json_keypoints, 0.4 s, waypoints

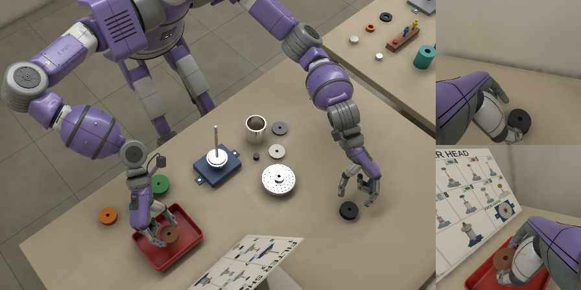R 607 -350 62, 55 33 -77, 50 -86 0, 25, tips 15 18 124, 15 74 125, 6 44 67, -10 41 60. L 798 115 43, 32 -56 -77, -86 -50 0, 35, tips 16 -12 125, 15 -81 125, 6 -43 74, -10 -40 66. Base. Camera 1044 -469 1142, -45 29 -84, 57 82 -2
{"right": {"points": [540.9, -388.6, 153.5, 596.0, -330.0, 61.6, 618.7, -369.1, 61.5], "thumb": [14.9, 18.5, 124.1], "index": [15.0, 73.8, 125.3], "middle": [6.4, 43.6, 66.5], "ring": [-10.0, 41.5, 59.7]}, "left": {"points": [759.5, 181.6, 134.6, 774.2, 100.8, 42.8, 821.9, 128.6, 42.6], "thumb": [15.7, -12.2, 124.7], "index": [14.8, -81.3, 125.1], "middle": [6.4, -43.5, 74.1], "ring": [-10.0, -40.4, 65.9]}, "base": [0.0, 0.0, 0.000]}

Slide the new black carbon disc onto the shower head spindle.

{"right": {"points": [541.4, -387.5, 117.5, 600.6, -335.6, 25.6, 615.8, -362.3, 25.4], "thumb": [15.2, 24.8, 123.4], "index": [15.0, 67.4, 124.6], "middle": [6.4, 43.6, 67.0], "ring": [-10.0, 41.5, 59.6]}, "left": {"points": [759.7, 181.6, 134.5, 774.4, 100.9, 42.7, 822.1, 128.6, 42.6], "thumb": [15.5, -11.6, 124.8], "index": [14.5, -81.2, 125.1], "middle": [6.5, -43.5, 74.2]}}
